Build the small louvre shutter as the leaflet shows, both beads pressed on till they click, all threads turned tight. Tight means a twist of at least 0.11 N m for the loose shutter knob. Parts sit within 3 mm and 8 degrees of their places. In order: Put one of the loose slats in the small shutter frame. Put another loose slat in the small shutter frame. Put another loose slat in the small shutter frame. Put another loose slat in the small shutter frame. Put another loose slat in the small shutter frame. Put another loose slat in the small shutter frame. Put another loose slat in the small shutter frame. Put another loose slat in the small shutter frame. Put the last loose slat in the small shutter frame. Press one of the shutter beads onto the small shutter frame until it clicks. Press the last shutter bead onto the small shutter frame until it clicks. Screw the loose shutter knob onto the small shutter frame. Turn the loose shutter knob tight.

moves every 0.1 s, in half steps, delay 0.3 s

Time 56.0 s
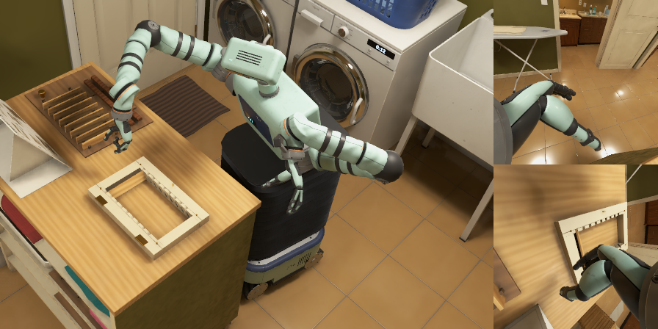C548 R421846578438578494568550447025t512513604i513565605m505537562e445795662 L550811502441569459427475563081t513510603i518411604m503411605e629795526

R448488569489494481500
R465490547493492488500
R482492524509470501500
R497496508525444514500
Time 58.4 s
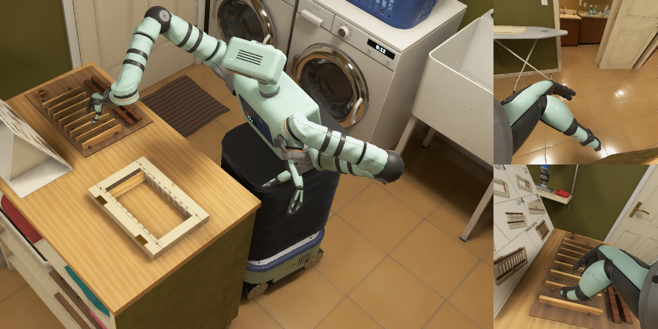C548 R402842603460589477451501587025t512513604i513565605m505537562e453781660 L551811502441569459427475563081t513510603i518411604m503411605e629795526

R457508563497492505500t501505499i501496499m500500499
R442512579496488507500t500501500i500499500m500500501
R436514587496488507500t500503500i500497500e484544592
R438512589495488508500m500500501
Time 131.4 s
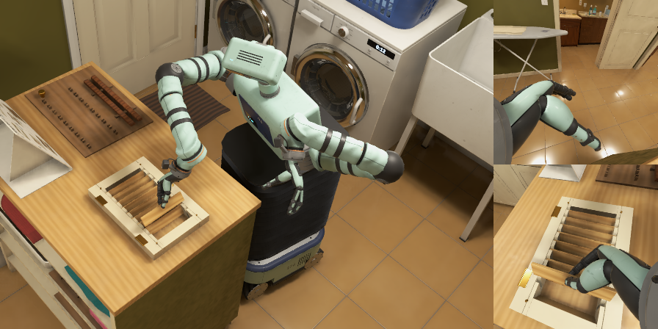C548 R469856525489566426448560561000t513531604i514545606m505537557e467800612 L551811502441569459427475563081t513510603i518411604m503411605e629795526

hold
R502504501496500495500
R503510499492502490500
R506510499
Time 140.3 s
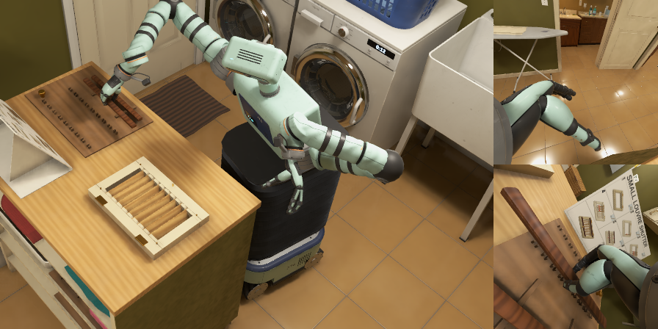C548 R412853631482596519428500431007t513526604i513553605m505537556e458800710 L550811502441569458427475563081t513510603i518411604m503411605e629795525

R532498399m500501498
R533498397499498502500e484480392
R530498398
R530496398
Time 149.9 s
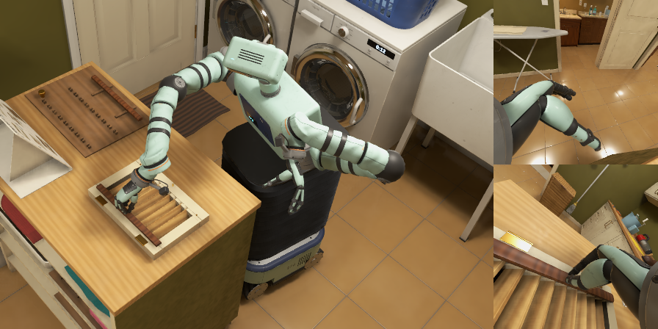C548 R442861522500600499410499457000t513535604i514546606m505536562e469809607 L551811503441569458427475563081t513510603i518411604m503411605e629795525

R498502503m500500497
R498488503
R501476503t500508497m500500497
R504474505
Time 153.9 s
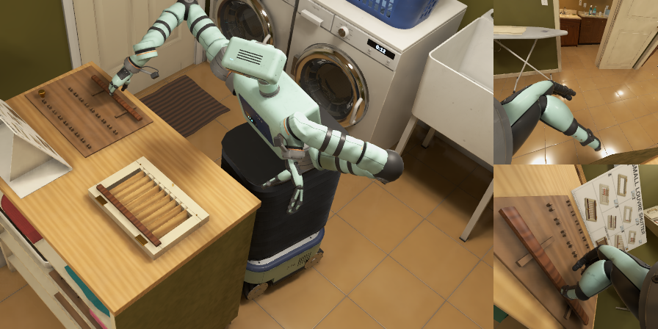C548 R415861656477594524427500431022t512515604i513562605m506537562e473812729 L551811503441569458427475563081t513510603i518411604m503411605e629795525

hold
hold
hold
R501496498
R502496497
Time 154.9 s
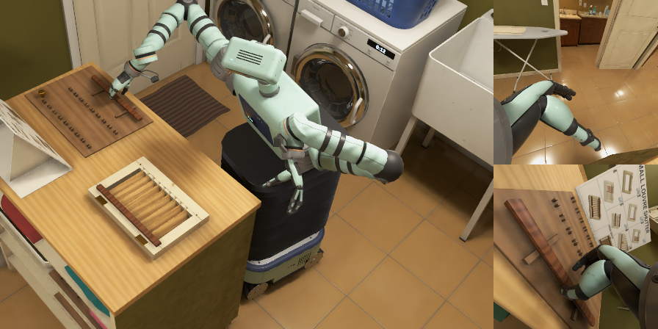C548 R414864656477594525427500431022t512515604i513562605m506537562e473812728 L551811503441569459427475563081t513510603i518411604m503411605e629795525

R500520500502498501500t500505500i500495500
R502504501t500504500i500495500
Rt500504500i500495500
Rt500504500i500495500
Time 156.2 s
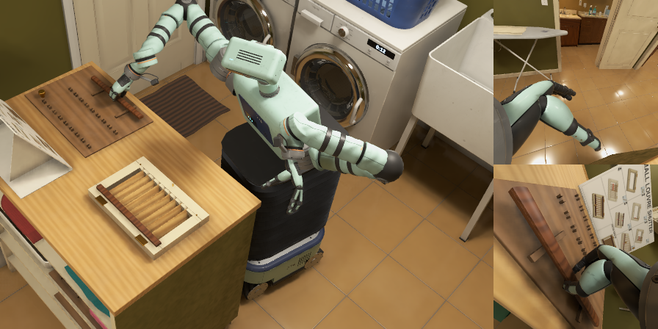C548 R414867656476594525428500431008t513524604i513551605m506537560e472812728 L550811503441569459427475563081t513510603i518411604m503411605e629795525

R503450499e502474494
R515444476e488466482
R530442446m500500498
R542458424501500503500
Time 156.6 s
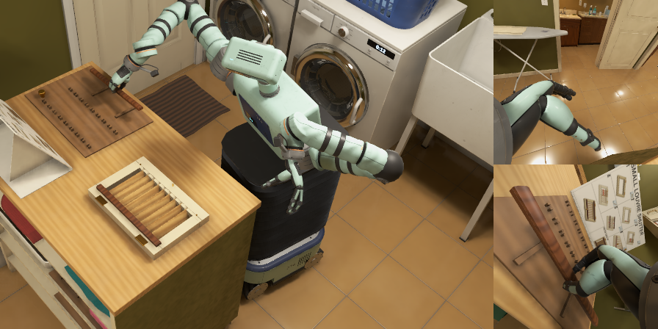C548 R414857656476594525428500431008t513524604i513551605m506537557e473811729 L551811503441569458427475563081t513510603i518411604m503411605e629795525

R549484413
R550496408502500501500m500500498
R551498407502498501500
R552498408502498501500
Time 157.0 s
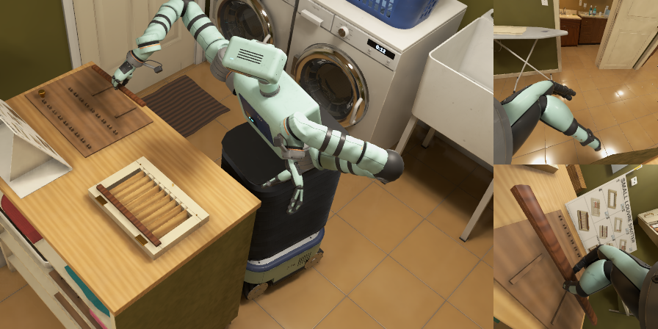C548 R420846646476594525428500431008t513524604i513551605m506537555e468805723 L551811503441569458427475563081t513510603i518411604m503411605e629795525

R553498410e449472395
R552498408501500503500
R552498408501498503500
R551498409
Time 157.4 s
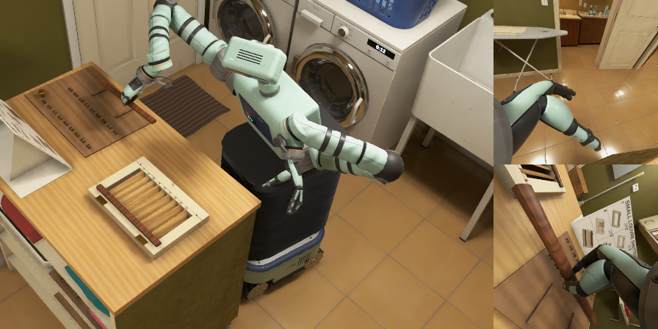C548 R430846626475593527428500430008t513524604i513551605m506537553e453801705 L550811502441569458427475563081t513510603i518411604m503411605e629795525

R551498409502498501500
R551498409
R551498409
R551498409499498502500
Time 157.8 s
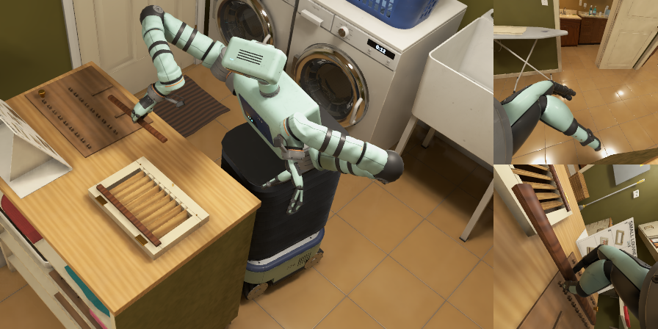C548 R442846605473592527429500430008t513524604i513551605m506537553e446795680 L551811502441569458427475563081t513510603i518411604m503411605e629795525

R550498411501498503500
R550498411
R550498411499498502500
R549500410499498502500
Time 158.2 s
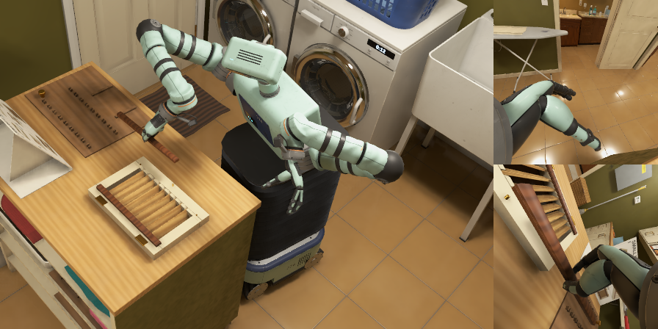C548 R453847584472592529429501430008t513524604i513551605m506537553e447791654 L551811502441569458427475563081t513510603i518411604m503411605e629795526

R549502410499498502500t503514496
R546510418
R538520430499498502500
R524528456
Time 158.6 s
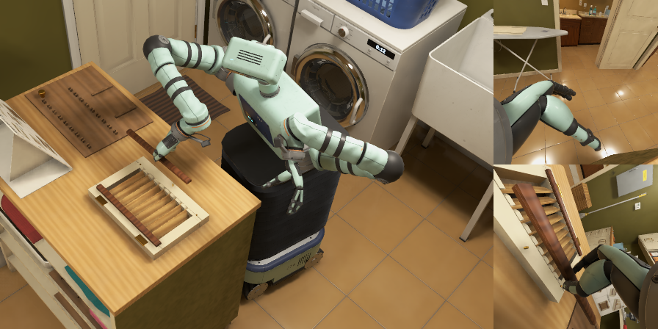C548 R464847564471591530429501429008t513524604i513551605m506537553e456790631 L551811502441569458427475563081t513510603i518411604m503411605e629795526

R508530484
R501518498
Rt500513496
hold
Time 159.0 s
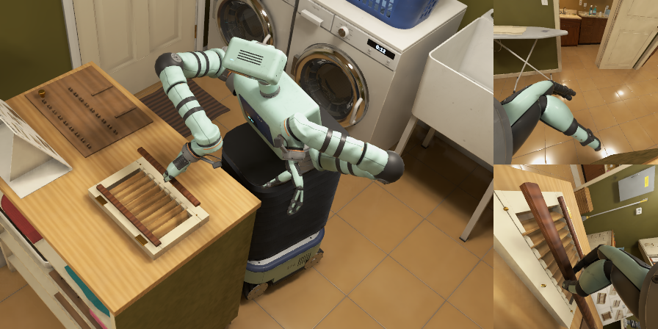C548 R472852548470590531430501429008t514524604i513552605m506537553e466794616 L551811502441569459427475563081t513510603i518411604m503411605e629795525

hold
hold
R498498503
R497498505
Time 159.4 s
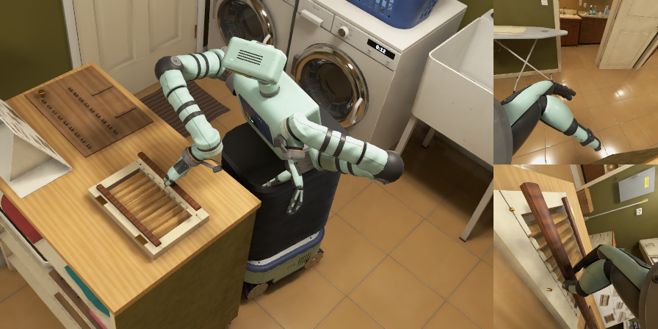C548 R472855548470591530430500429008t514524604i513552605m506537553e466796615 L551811502441569459427475563081t513510603i518411604m503411605e629795525

hold
hold
hold
R501502503499498502500
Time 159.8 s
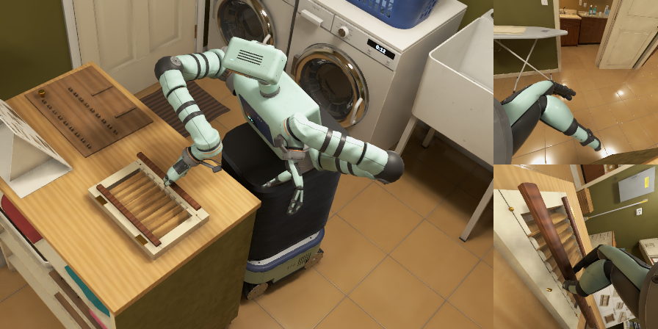C548 R472855548470591530430500429008t513524604i513552605m506537553e466796615 L551811502441569459427475563081t513510603i518411604m503411605e629795525

R502508501499496502500
R501514503
R501516503
R501516503
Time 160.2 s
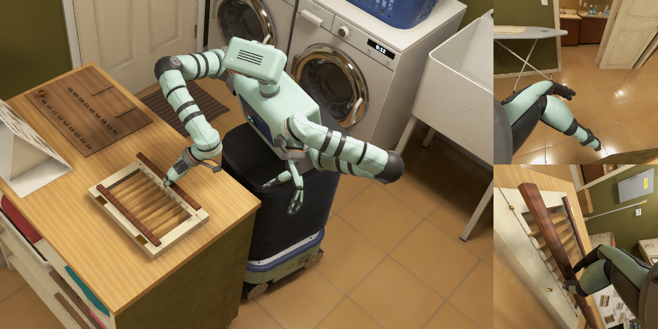C548 R472855548469590529431499428008t513524604i513552605m506537553e466796616 L551811502441569459427475563081t513510603i518411604m503411605e629795525

R501516503
R502518504
R502516504
R501512503
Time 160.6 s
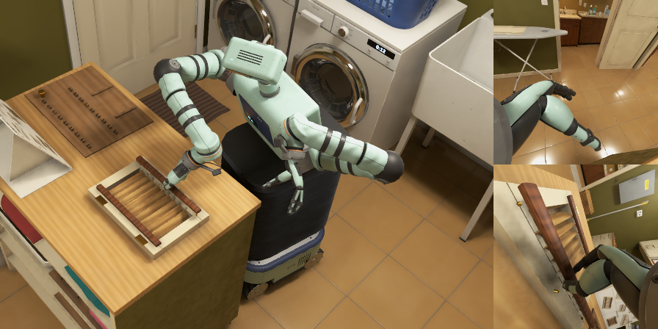C548 R472860548469590529431499427008t513524604i513552605m506537553e465798615 L551811502441569459427475563081t513510603i518411604m503411605e629795525

R501508503
R501504503
R501502503
hold
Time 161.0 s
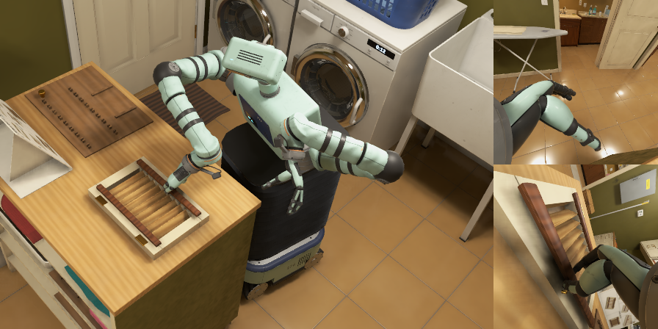C548 R472863548469590529431499427008t513524604i513552605m506537553e465800614 L551811502441569459427475563081t513510603i518411604m503411605e629795525

hold
R498500503498502503500
R496500502497502505500e508494495
R496502502e510490495
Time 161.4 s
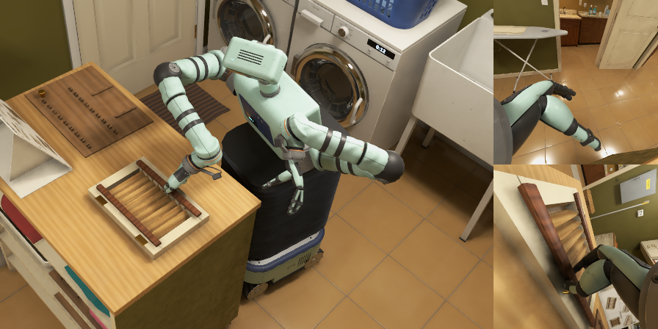C548 R472864548469590529431499427007t512525604i513552605m506537553e465801614 L551811502441569459427475563081t513510603i518411604m503411605e629795525

R498504503e507494497
R498506503497500501500
hold
hold
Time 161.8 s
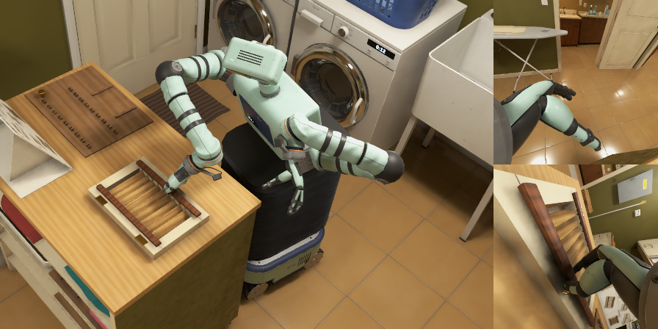C548 R472864548467590528431497428008t512524604i513552605m506537553e466799613 L551811502441569459427475563081t513510603i518411604m503411605e629795525

hold
R497506505498502503500
R497506505494502506500
hold
R495510504t505513497m500501500
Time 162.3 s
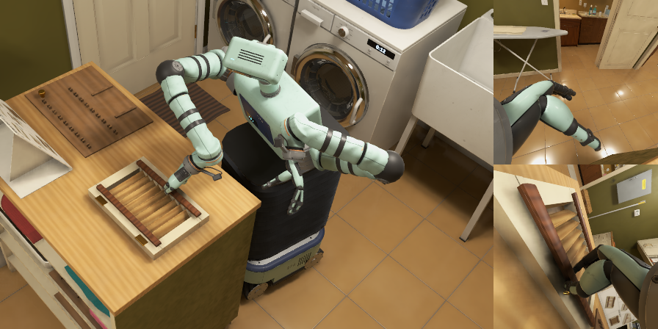C548 R472864548467590527430496428007t511525604i513552605m506537553e467799613 L551811502441569459427475563081t513510603i518411604m503411605e629795525

hold
R495512504t503512497i502487496
hold
hold
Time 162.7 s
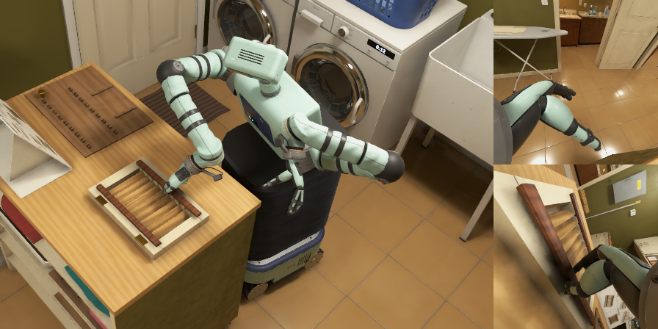C548 R472864548466590526430493429008t511525604i513552605m506538553e467798613 L551811502441569458427475563081t513510603i518411604m503411605e629795525

hold
R492512505497500505500
R492510505496500507500e505498496
R494512506495500504500e508494495
R492514505e505498496
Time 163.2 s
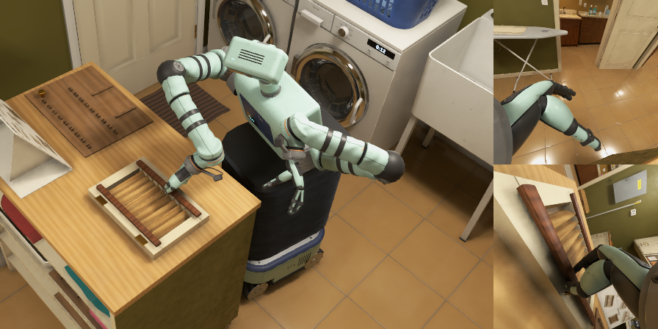C548 R473864547466590526430494429008t510525604i513552605m506538553e467798613 L551811502441569459427475563081t513510603i518411604m503411605e628795525

R492516505499500502500
R492518505
hold
hold
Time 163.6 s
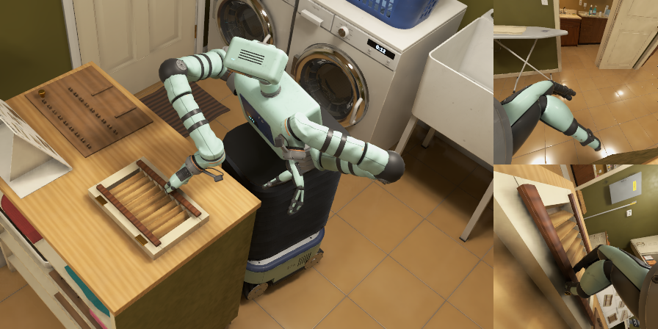C548 R473864547464590524430490430008t509525603i513552605m506538553e469796613 L551811502441569459427475563081t513510603i518411604m503411605e628795525

R490516505495500504500
R490516505494500506500
hold
R490520505498500503500
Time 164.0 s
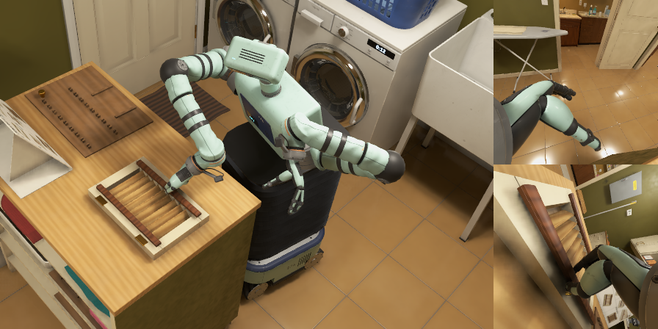C548 R473864547463590524429490430007t508525603i513552606m506538553e469796612 L551811502441569459427475563081t513510603i518411604m503411605e628794525

hold
R490522505
hold
hold
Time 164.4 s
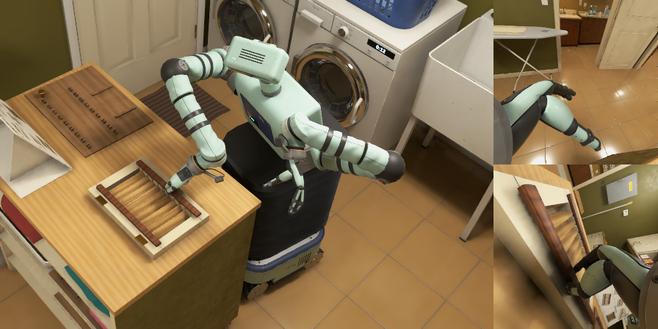C548 R473864547462589523429487431007t508526603i513552606m506538553e470796612 L551811503441569458427475563081t513510603i518411604m503411605e628794525

R487520506496500502500
R487520506494500506500
R487522506
R488524504e499510497
R488526504e502504497
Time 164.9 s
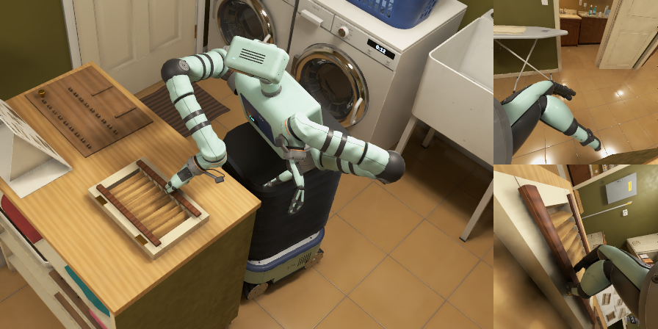C548 R473864547461590522429486431007t507526603i513552606m506538553e470796612 L551811502441569459427475563081t513510603i518411604m503411605e628794525

Re502504497
R487526506
hold
R485526505497500501500
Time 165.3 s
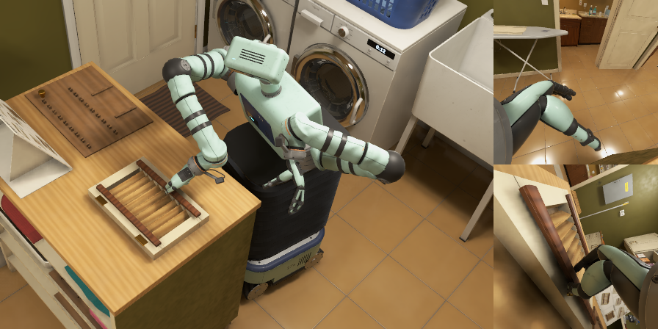C548 R473865547460589521429484431006t505526602i513553606m506538553e471795611 L552811503441569458427475563081t513510603i518411604m503411605e628795525

hold
hold
Rt507508499i502489496
Rt502503500i500496499
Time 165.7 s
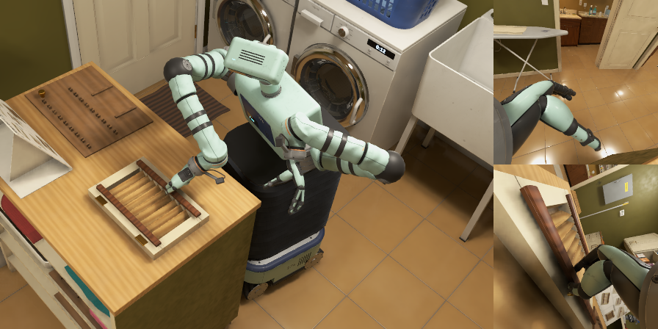C548 R473865547460589521429484432006t505527602i513553606m506538553e472795611 L552811503441569458427475563081t513510603i518411604m503411605e628795525

Rt500499500i500501500
Rt501498500i500501500
Rt503496502i500501500
Rt506494503i500501500
Rt507492504i500503500
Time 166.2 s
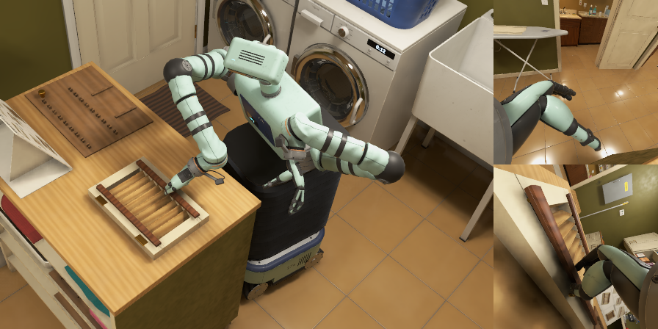C548 R473866547460589521429484432006t500528600i512555606m506538553e472795611 L551811502441569459427475563081t513510603i518411604m503411605e628795525

Rt508490504i500503499
Rt510488504
Rt511487505i500501500
Rt512486505
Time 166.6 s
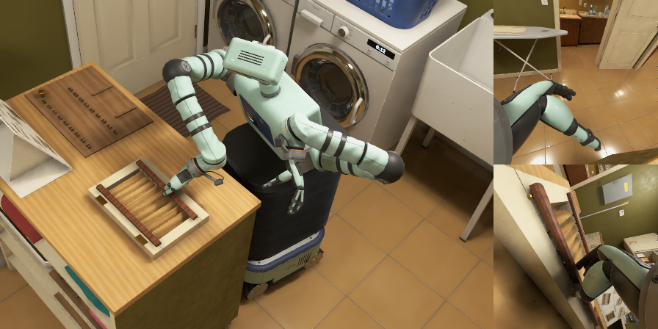C548 R472866547459589521429483431007t498528599i512558606m506538553e472795611 L551811502441569459427475563081t513510603i518411604m503411605e628795525

R496514507t513485505i500499500
R496510507t514484506
R496494507498502496500t515483506
R495478508495504492500t515482505
R496478509488510485500t513484503
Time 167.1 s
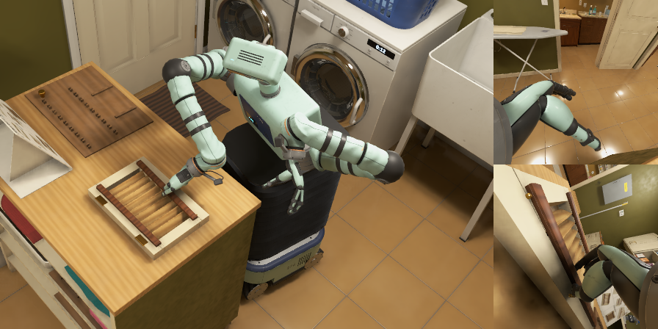C548 R472866547459589521429483431009t500527599i512559606m506538553e472795611 L551811502441569459427475563081t513510603i518411604m503411605e628795525

R495486511482516479500t507488501
R491490513480520475500t503493500
R488494511481520474500t495506499i500502500m500499504
R489496510481520474500t495510499m500500505
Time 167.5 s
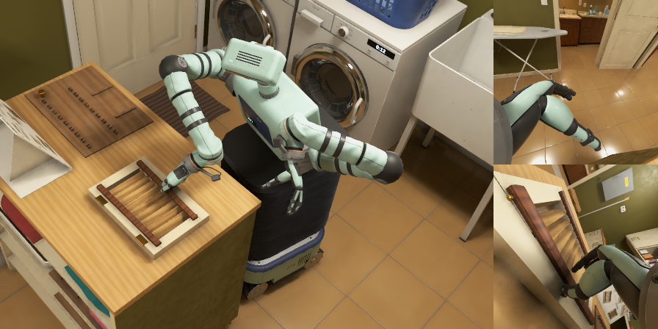C548 R470863548465592519426485435021t514515604i512558605m506538553e469793614 L550811502441569459427475563081t513510603i518411604m503411605e629795526

R489496510481518474500t496510500i500501500
R492496509484516477500t498508500m499500505
R492498509488512482500t499509500m499499504
R494500506492506490500t500505500m500500502
